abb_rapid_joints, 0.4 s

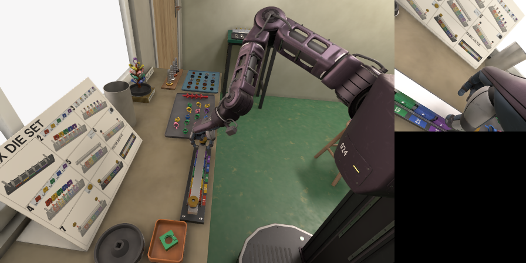R joints 116 40 -138 126 46 -58 109, 474 -143 93, -1 0 -100, 100 -10 -1, 23, tips 12 14 104, 12 64 105, 5 37 62, -8 34 55, -18 33 50. Torso joints 603. Camera 444 370 568, 7 -77 -63, -99 -12 3
MoveAbsJ [116.5,39.6,-138.4,125.7,45.6,-57.8,108.8], vmax, fine, tool0;
g_MoveTo 23.3;
Set_thumb [12.1,14.4,104.2];
Set_index [12.2,64.1,105.3];
Set_middle [5.1,36.5,62.3];
Set_ring [-8.4,33.5,55.5];
Set_little [-18.1,32.7,49.7];
Set_torso [603.3];

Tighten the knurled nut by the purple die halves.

MoveAbsJ [115.4,59.0,-139.2,120.6,48.6,-36.2,65.2], vmax, fine, tool0;
g_MoveTo 23.0;
Set_thumb [12.0,14.7,104.2];
Set_index [12.1,63.8,105.3];
Set_middle [5.1,36.6,62.7];
Set_little [-17.3,32.8,49.5];
